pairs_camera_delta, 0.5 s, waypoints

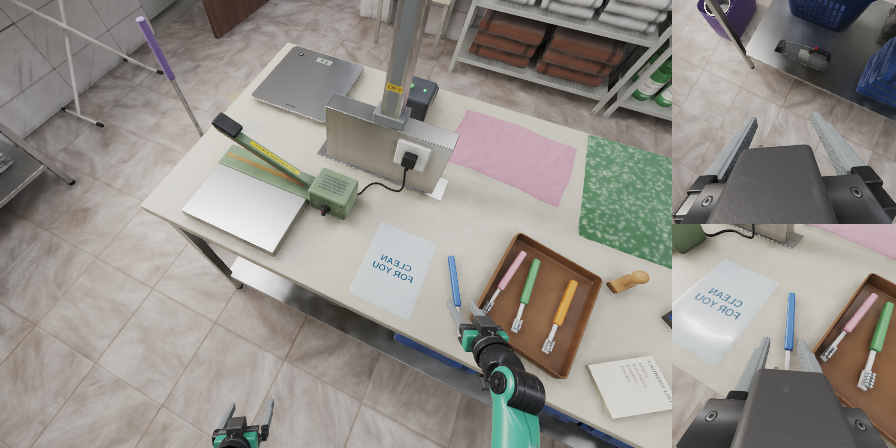R 296 194 726, 2 -30 95, 100 3 -2, 40. L -202 437 734, -4 -1 100, 100 -8 4, 80. Base. Camera 1688, 0 -47 -89

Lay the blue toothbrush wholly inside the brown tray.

R: position x=+11 y=-19 z=+8 rotation rx=-0.1 ry=+0.4 rz=+0.7 | L: position x=+0 y=-1 z=+0 | base forward=+0 left=+0 turn_left=+0.0
